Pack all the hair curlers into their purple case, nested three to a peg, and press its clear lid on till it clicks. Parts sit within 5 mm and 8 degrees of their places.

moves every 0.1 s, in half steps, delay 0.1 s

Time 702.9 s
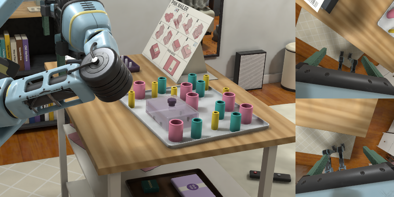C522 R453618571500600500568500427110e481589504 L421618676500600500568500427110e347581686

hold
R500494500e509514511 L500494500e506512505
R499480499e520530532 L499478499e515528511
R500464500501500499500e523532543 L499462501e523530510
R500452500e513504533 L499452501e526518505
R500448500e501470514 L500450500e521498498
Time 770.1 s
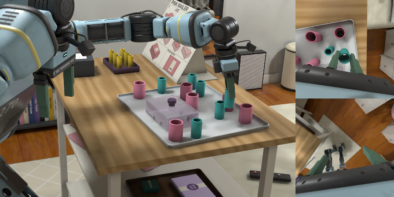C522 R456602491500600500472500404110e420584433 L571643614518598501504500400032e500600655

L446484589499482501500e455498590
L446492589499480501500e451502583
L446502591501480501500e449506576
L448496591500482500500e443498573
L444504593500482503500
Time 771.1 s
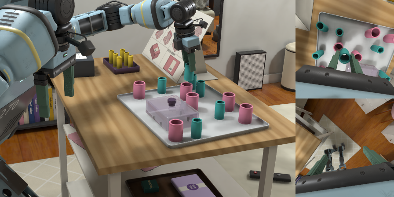C522 R456602491500600500472500404110e420585433 L542640664516598507540500408032e470601697

L447502590500482503500
L444500590500482503500
L446500589500482500500
L446500591500480500500
L446500591500480500500
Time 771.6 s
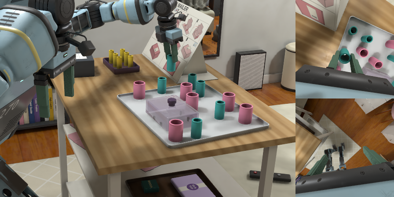C522 R456602491500600500472500404110e420585433 L527640689515598509555500417032e449602708

L444500590500482500500
L444500590501482501500
L444500590501482501500
L444500590500480500500e445504506
L446500589500480500500e451506503
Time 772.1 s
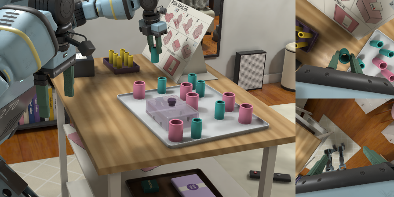C522 R456602491500600500472500404110e420585433 L513640712513599512568500427032e431602712

L446502591500482500500e455506502
L444502590500482500500e459506500
L444500590500482500500e467502500
L444500590501482501500e476502500
L444500590501480501500
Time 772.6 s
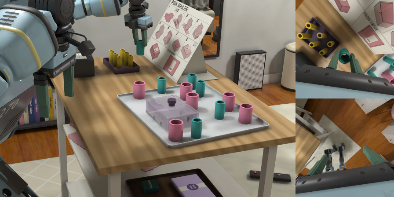C522 R456602491500600500472500404110e420584433 L496640739510599514581499441032e419604712

L446500589500480500500
L446500589500482500500
L447502587500482500500
L447502584500482500500
L460504564501486501500
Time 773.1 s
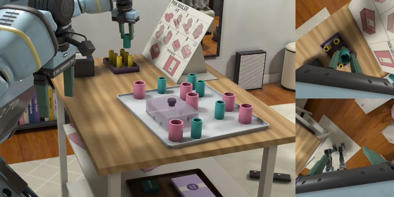C522 R456602491500600500472500404110e420584433 L481640764508599515590499457032e416603712

L473506544501492501500
L487504523
hold
hold
hold
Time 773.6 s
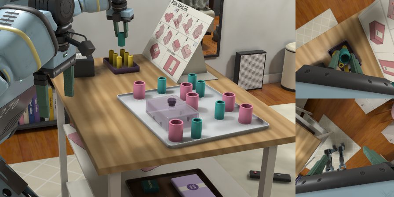C522 R456602491500600500472500404110e420584433 L476641773506599515592500462032e418602712

hold
L504506501e500494500
L509510502
L507514504
L501518501
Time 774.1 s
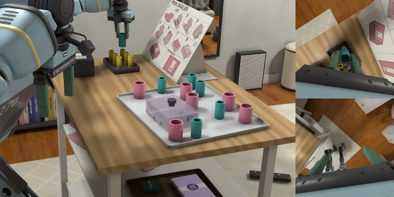C522 R456602491500600500472500404110e420583433 L477643773506599516592500462032e418601712

L500520500
L500522500
L500534500
L500544500
L500550500
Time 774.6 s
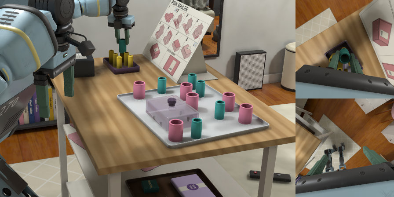C522 R456602490500600500472500404110e420584433 L477650773506599516592500462032e418602712

L500548500
L500538500
L500526500
L500514500
hold
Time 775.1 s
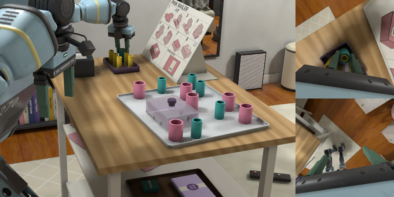C522 R456602491500600500472500404110e420584433 L477661773506599516592500462032e417605712

L501502501501500499497
hold
hold
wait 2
L501500501500500500513
L501496501
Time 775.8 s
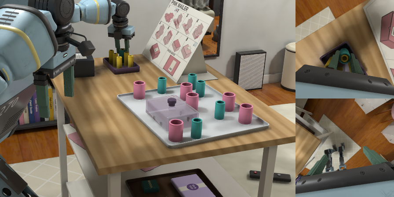C522 R456602490500600500472500404110e420584433 L477661773506598516593500462032e417605712

L500476500
L501454496500500500504
L513446474497498500500
L529452448497494500500
L544472426496492502500e500502500
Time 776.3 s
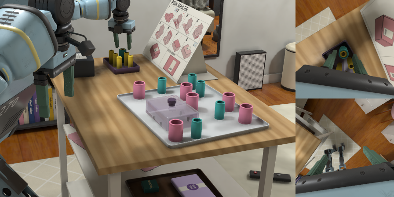C522 R455602491500600500472500404110e420584433 L479653771506599515593500463049e417603712

L553490413496492502500
L560498411496494502500
L563500411493494502500
L567500412493492502500
L569500414494492500500
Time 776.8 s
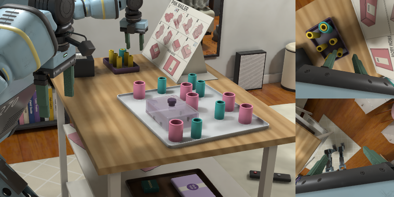C522 R456602491500600500472500404110e420584433 L493649748504599512595500469049e420602712

L572500416494494500500
L573500418494494500500e561502496
L576500421496492502500e570504491
L579498423496492502500
L582500426493492502500
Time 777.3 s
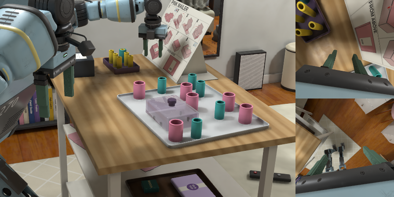C522 R456602491500600500472500404110e420584433 L513649724502600507597500476049e436602711

L585500429493494502500
L585500431494494500500
L586500433494492500500
L587500438494492500500
L584502444496494502500e584492450
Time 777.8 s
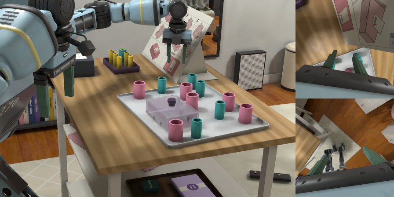C522 R456602491500600500472500404110e420584433 L536649705500600502599500484049e459601703

L559514462497496500500
L533522479
L511518494
L503506500
hold
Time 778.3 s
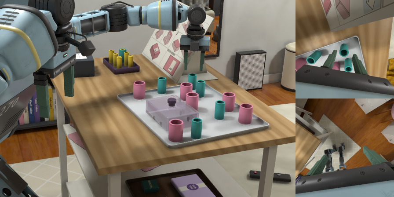C522 R456602491500600500472500404110e420584433 L550652695500600500599500487049e473601694

hold
hold
L497522497
L496544496500500500493
L496548499
L500538500
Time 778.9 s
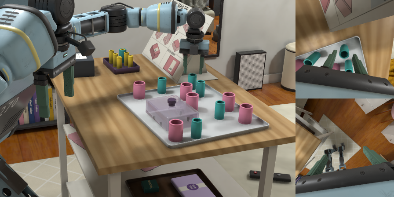C522 R456602490500600500472500404110e420584433 L549657695500600500599500487049e472602695

L500522500
hold
L500500500
L500500500500500500488
hold
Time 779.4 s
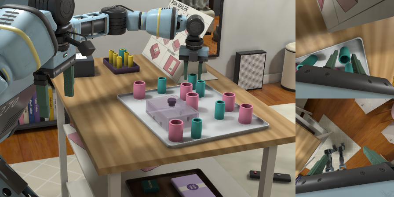C522 R456602491500600500472500404110e420584433 L549662695500600500599500487042e472604695

hold
hold
L499478501
L493454505
L481432515
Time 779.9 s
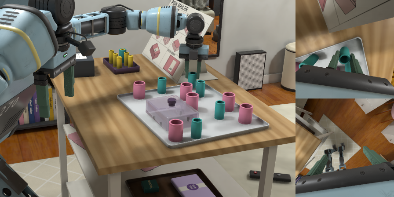C522 R456602491500600500472500404110e420584433 L549661695500600500599500487032e472603695

L467420527
L449430543
L437450553500502500500
L427470561500504500500
L425484564501504501500
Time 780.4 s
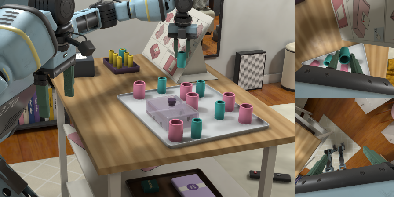C522 R456602491500600500472500404110e420584433 L537642706501600500599499486032e462600702

L423494565501504501500
L423498565500504500500
L419500567
Re500498500 L421500565499504501500e436510517
L422500567e440514512
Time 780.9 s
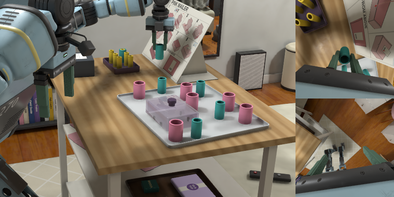C522 R456602491500600500472500404110e420584433 L515641725500600500598500482032e442601710

L423502565500504500500
L421502565
L421500565501504501500
L422500567
L422500567500504500500
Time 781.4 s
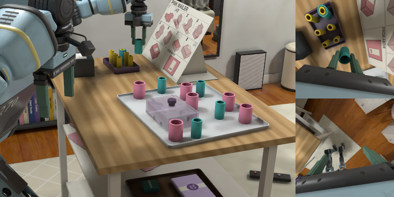C522 R456602491500600500472500404110e420584433 L493641743500600500598500478032e426603712

L423500565
L423500565500504500500
L423500565
L426502562500502500500
L442504548500502500500
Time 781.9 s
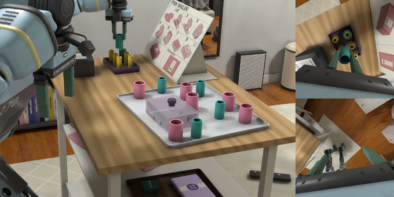C522 R456602491500600500472500404110e420584433 L472640761500600500597499475032e416602712

L462506533501502501500
L482504516
L494502503
L500500500
hold
